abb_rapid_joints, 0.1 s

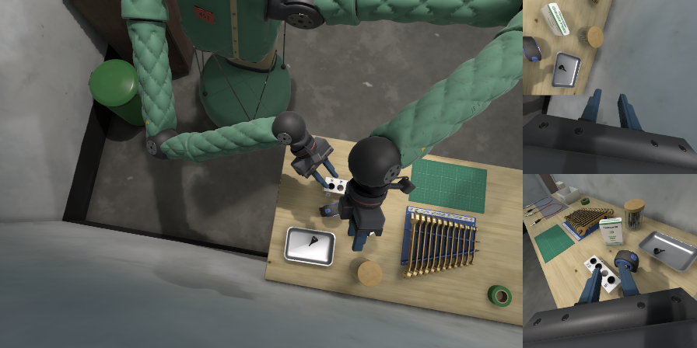R joints 58 -9 -66 111 -151 81 35, 543 439 133, 41 73 -55, 87 -48 1, 30. L joints -9 115 26 121 81 -68 -28, 691 483 336, 65 20 -73, 71 18 68, 31. Torso joints 467. Camera 693 274 1002, -13 -4 -99, -24 97 0
T_ROB_R: MoveAbsJ [58.4,-8.8,-65.6,111.4,-150.6,80.5,34.8], vmax, fine, tool0;
T_ROB_R: g_MoveTo 30.5;
T_ROB_L: MoveAbsJ [-8.6,115.2,26.3,121.4,81.3,-67.9,-28.2], vmax, fine, tool0;
T_ROB_L: g_MoveTo 30.7;
Set_torso [467.4];

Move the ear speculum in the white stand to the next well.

T_ROB_R: MoveAbsJ [64.0,-10.5,-70.4,106.8,-147.6,77.7,39.7], vmax, fine, tool0;
T_ROB_L: MoveAbsJ [-11.2,116.7,27.5,118.5,86.4,-67.7,-24.5], vmax, fine, tool0;
Set_torso [468.4];
